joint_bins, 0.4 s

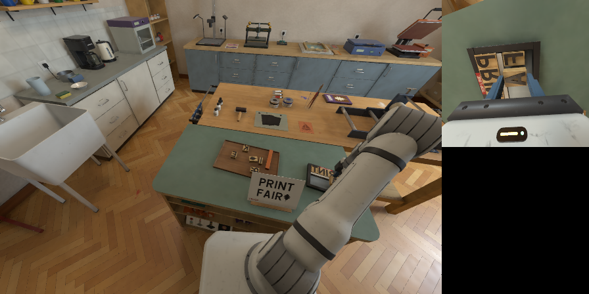R joints 46 49 91 0 40 -116, 468 -429 61, 0 0 -100, -94 35 0, 49. Torso joints 538. Base. Camera 3 155 769, 69 4 -73, 6 -100 0

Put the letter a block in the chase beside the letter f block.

128 136 127 128 121 128 95 128 128 128 128
